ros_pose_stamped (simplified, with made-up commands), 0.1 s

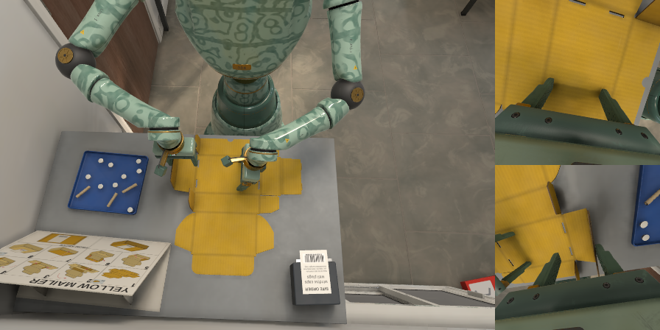R 459 -160 97, 1 4 -100, 3 -100 -4, 66. L 460 16 17, 1 -31 -95, -100 -3 0, 86. Base. Camera 833 68 1029, -37 -3 -93, -6 100 -1
right_pose: {position: {x: 0.4593, y: -0.1595, z: 0.0966}, orientation: {x: -1.000, y: -0.013, z: -0.004, w: 0.018}}
right_gripper: {position: 0.0660}
left_pose: {position: {x: 0.4597, y: 0.0165, z: 0.0170}, orientation: {x: 0.709, y: -0.688, z: 0.114, w: 0.111}}
left_gripper: {position: 0.0864}
base: {forward: 0.0000, left: 0.0000, turn_left: 0.000}

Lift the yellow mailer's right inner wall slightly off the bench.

right_pose: {position: {x: 0.4606, y: -0.1628, z: 0.1126}, orientation: {x: -1.000, y: -0.017, z: -0.003, w: 0.020}}
right_gripper: {position: 0.0554}
left_pose: {position: {x: 0.4590, y: 0.0163, z: 0.0037}, orientation: {x: 0.709, y: -0.688, z: 0.109, w: 0.113}}
left_gripper: {position: 0.0870}
base: {forward: 0.0000, left: -0.0002, turn_left: 0.000}
